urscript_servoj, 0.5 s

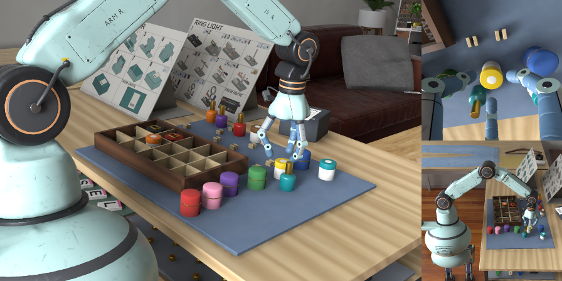R joints 94 48 80 13 53 28, -70 -600 73, 0 -1 -100, -64 -77 1, 50, tips 0 -33 147, 29 16 147, -28 16 147. Torso joints 188. Base. Camera -789 271 518, 70 -62 -36, -64 -76 6
servoj([1.6372, 0.8308, 1.3942, 0.2269, 0.9324, 0.4886])
rq_move(165)
set_thumb([0.000, -0.033, 0.147])
set_index([0.029, 0.016, 0.147])
set_middle([-0.028, 0.016, 0.147])
set_torso([0.188])
set_base([0.000, 0.000, 0.0000])

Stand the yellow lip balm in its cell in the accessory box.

servoj([1.6282, 0.8566, 1.3950, 0.2214, 0.9077, 0.4962])
rq_move(187)
set_thumb([0.000, -0.027, 0.147])
set_index([0.023, 0.013, 0.147])
set_middle([-0.023, 0.013, 0.147])
set_base([0.000, 0.000, -0.0001])
